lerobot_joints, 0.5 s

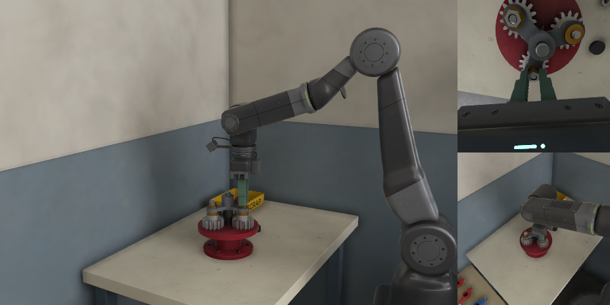R joints -1 25 84 0 71 172, 520 -59 952, 0 0 -100, 15 -99 0, 16. Torso joints 349. Base. Camera 103 1085 1347, 36 -91 -21, -93 -37 -1
{"j1.pos": -0.7, "j2.pos": 24.7, "j3.pos": 84.3, "j4.pos": 0.1, "j5.pos": 71.0, "j6.pos": 171.9, "grip.pos": 15, "t1.pos": 348.6, "forward.pos": 0.0, "left.pos": 0.0, "turn_left.pos": 0.0}

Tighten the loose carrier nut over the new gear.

{"j1.pos": -0.7, "j2.pos": 24.7, "j3.pos": 84.2, "j4.pos": 0.1, "j5.pos": 71.1, "j6.pos": 171.8, "grip.pos": 28, "t1.pos": 348.7, "forward.pos": 0.0, "left.pos": 0.0, "turn_left.pos": 0.0}
